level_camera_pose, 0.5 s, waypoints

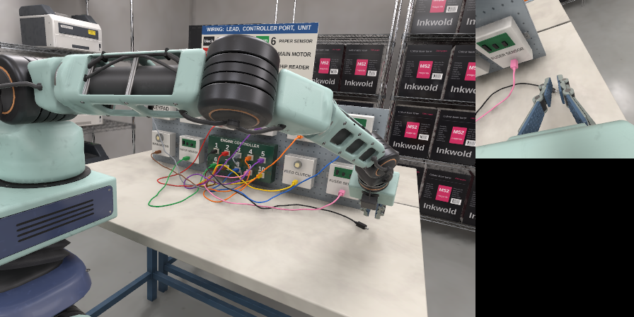R 381 309 752, 38 67 64, 86 0 -52, 15. Base. Camera 369, 2 24 97, 100 -7 0
R595577438538567564586500448015 B500500500

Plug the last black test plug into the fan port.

R591577439566569529540500408041
